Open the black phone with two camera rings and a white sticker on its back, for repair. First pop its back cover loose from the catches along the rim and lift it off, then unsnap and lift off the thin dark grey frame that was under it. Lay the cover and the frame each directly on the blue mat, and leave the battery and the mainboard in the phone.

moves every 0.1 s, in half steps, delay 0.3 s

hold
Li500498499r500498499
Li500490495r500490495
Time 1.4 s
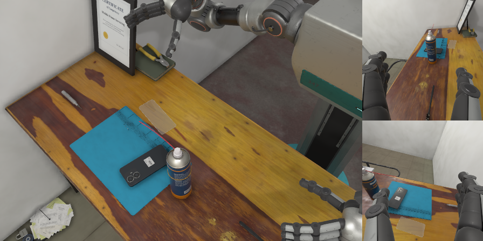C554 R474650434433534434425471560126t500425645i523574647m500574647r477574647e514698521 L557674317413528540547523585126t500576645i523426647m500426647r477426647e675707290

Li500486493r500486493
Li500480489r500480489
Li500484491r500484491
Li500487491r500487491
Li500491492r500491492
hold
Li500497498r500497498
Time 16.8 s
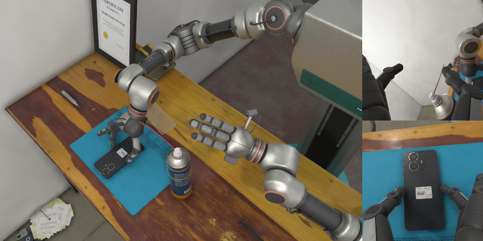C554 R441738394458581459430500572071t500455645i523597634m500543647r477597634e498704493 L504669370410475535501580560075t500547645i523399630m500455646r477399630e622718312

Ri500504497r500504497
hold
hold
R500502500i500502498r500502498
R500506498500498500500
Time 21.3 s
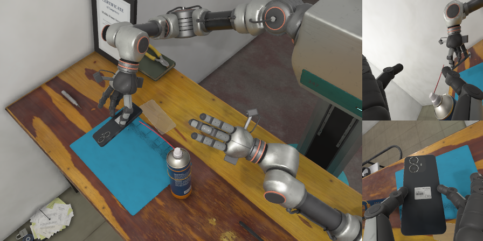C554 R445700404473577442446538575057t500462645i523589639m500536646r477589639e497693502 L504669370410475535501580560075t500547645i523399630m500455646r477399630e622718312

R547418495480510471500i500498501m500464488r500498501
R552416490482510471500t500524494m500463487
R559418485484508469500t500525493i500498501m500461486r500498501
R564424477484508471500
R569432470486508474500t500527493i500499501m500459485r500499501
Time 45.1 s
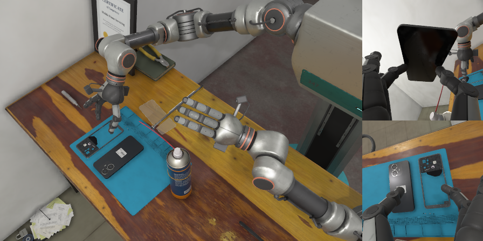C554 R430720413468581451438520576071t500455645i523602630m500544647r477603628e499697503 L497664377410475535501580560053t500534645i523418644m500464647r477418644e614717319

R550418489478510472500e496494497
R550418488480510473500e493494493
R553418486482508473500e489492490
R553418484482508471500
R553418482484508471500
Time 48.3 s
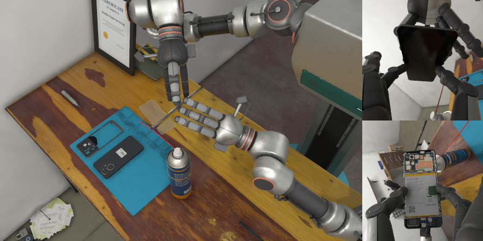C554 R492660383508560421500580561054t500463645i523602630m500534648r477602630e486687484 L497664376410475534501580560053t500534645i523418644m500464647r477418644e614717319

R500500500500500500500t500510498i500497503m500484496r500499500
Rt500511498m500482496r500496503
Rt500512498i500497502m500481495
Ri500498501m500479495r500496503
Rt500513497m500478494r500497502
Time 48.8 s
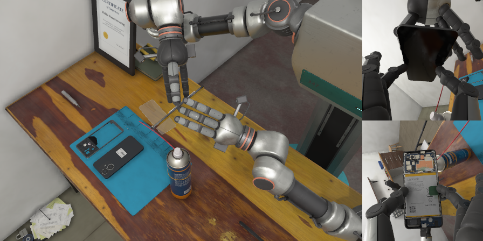C554 R492660383508560420500580560054t500464645i523596635m500535647r477597633e486687484 L497664377410474534501580560053t500534645i523418644m500464647r477418644e614717319

Rt500514497i500499501m500477494
Rt500515497i500498501m500475493r500498501
hold
Rt500517496i500498502m500473492r500498501
Rt500518496i500499501m500471491r500499501
hold
Rt500519495i500499500m500469490r500504498
Rr500513490
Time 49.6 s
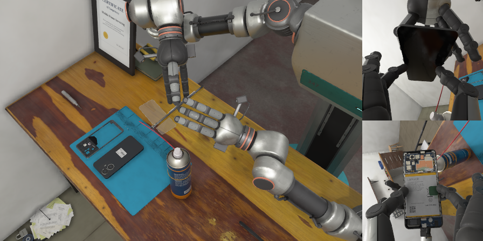C554 R492660383508560420500580560053t500464645i523592637m500535647r477591638e486687484 L497664377410475535501580560053t500534645i523418644m500464647r477418644e614717319

hold
hold
hold
hold
hold
hold
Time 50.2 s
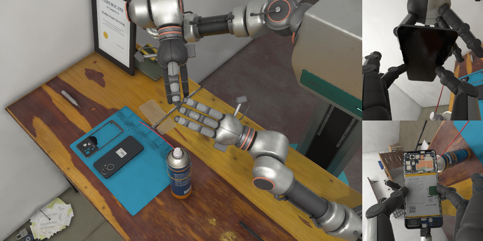C554 R492660383508560421500580560053t500464645i523591638m500535647r477603629e486687484 L497664377410475535501580560053t500534645i523418644m500464647r477418644e614717319

hold
hold
R498500500
R498498502
hold
R498498502
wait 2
L502500500t500467488i500499499m500552475r500499499
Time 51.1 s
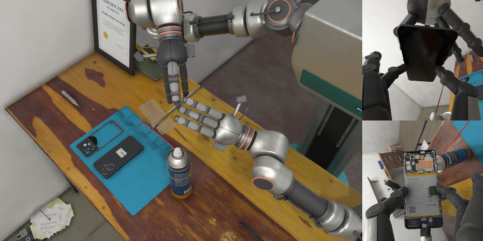C554 R492659383508560421500580560053t500464645i523591638m500535647r477604628e486687485 L497663377410475535501580560053t500534645i523418644m500464647r477418644e613717319

L500498502t500487497i500491494m500529492r500491494
Lt500511501i500483489m500496500r500483489
Lt500520501i500482487m500483500r500482487
Lt500523500m500479499
R500498502 L502502498t500517499i500493494m500482499r500493494
R491492509 L510508489t500508499m500493499
R481484519 L521516479t500502500m500499500
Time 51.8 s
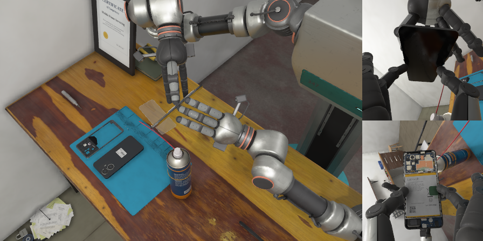C554 R492659384508560421500580560053t500464645i523591638m500535647r477604628e486687485 L497663377410474535501580560060t500540645i523405635m500462647r477405635e613717319

R474480535501500504500 L529522472m500501500
R475484547503500509500e507488531 L529520472
R491510559506498513500e519498549 L516512486
R512540567509496520500e533510572 L502502500
R523566560512494526500e540524567
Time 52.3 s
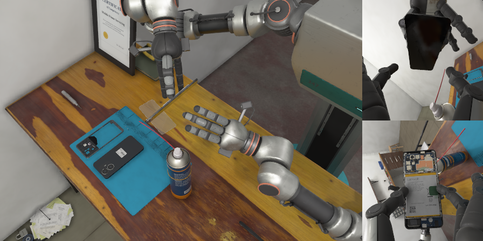C554 R488657388507561421499579561053t500464645i523591638m500535647r477604628e487685488 L501666373410475534501580560092t500555645i523397629m500446646r477397629e618718315

R527580547516494529500e541538551
R524586528518494529500
R518586517518492529500
R509584509518490529500
R502582502520490529500
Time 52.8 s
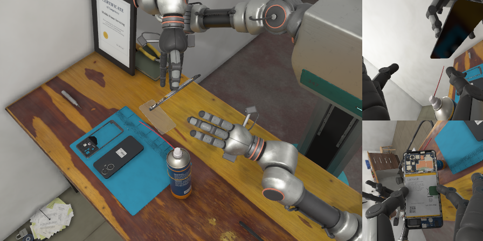C554 R490669404497568427481572567053t500464645i523591638m500535647r477604628e496690503 L503668372410475535501580560092t500555645i523397629m500446646r477397629e621718313

R497582493520492527500
R492582487520492527500
R483580479522490528500e495500493
R476582474522490526500e489504480
R467582467523490524500e487514468
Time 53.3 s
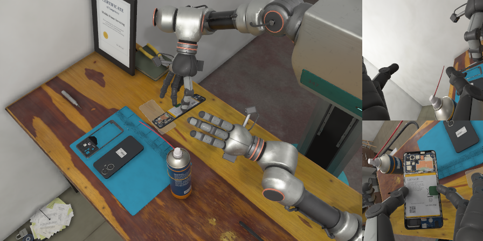C554 R492693405482577439458550575053t500464645i523591638m500535647r477604628e503697508 L503668371410475535501580560092t500555645i523397629m500446646r477397629e621718313

R459580461521490521500e487524455
R454576455519492519500e488532448
R451572452518492517500e491534442
R450562454516494515500
R454554458514494512500
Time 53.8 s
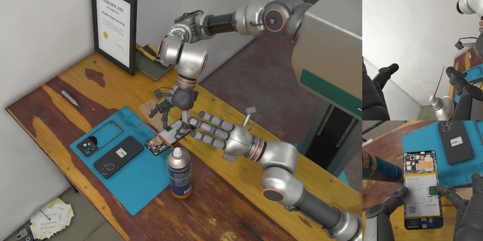C554 R484716398468582453441522578053t500464645i523591638m500535647r477604628e501701502 L503668371410475535501580560092t500555645i523397629m500446646r477397629e621718313

R464546468511496510500
R477538478507498507500
R489528490
R496520497
R500510500500500500500
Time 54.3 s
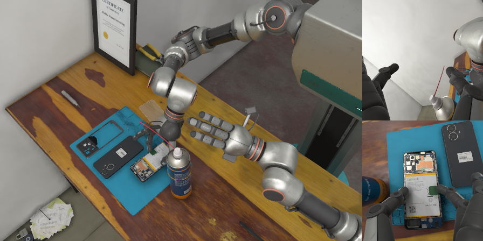C554 R471734387460584463435502576053t500464645i523591638m500535647r477604628e499708488 L503668371410475535501580560092t500555645i523397629m500446646r477397629e621718313

hold
R500502500
hold
Rt500514497m500476494
Rt500505499m500492498
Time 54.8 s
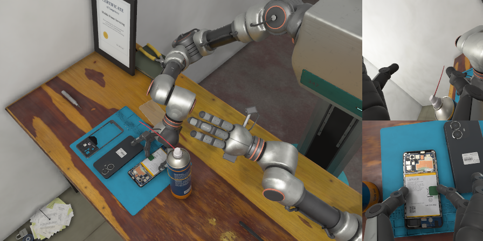C554 R470738385459584464434500575053t500464645i523591638m500535647r477604628e499710487 L503668371410475535501580560092t500555645i523397629m500446646r477397629e621718313

R500500500t500499500m500501500
Rt500498500m500502500
Rt500497500m500503500
Rt500496500m500503500
R500498500t500493500i500502499m500506500
R500486500t500490500i500507495m500508500r500499501
R502472500t500492500i500509494
R515466510494502497500t500496501i500508494
R527462524489504492500t500499500i500506495e506490529
R539452536487506490500
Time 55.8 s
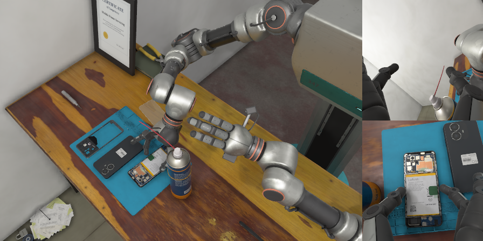C554 R470736385459584464434500575068t500456645i523595635m500542647r477603628e499709487 L503668371410475535501580560092t500555645i523397629m500446646r477397629e621718313

R544444541488506488500
R545442539486506488500
R539444534486506486500
R532450529488506486500
R525458524490504488500
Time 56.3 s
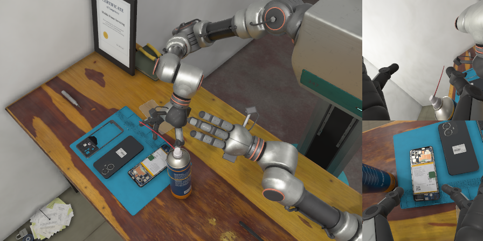C554 R479723394464583457438513578073t500454645i523602630m500544647r477603629e499704496 L503668371410475535501580560092t500555645i523397629m500446646r477397629e621718313

R516468517491504493500e507490519
R511478510495502493500
R505488505
hold
hold
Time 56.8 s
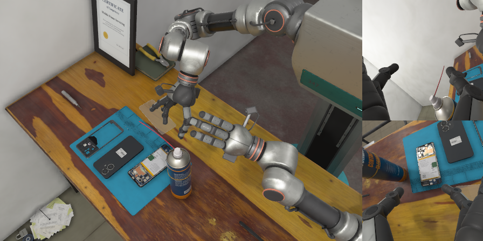C554 R487712400470581450444527578073t500454645i523602629m500544647r477603629e501698505 L503668371410475535501580560092t500555645i523397629m500446646r477397629e621718313

hold
hold
hold
hold
hold
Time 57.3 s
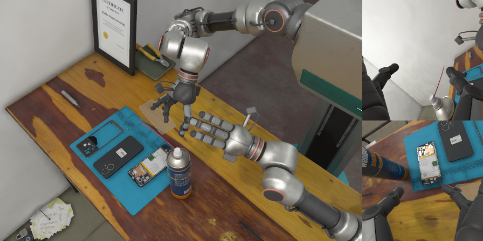C554 R487711401471582450444528578073t500454645i523602629m500544647r477603629e501698505 L503668371410475535501580560092t500555645i523397629m500446646r477397629e621718313

hold
hold
hold
hold
hold
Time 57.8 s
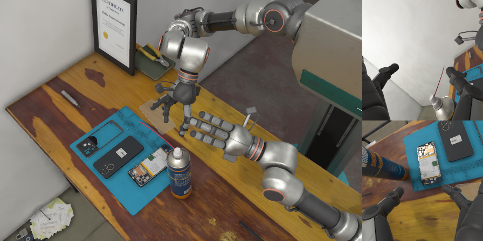C554 R487711401471582450444528578073t500454645i523602629m500544647r477603629e501698505 L503668371410475535501580560092t500555645i523397629m500446646r477397629e621718313

done
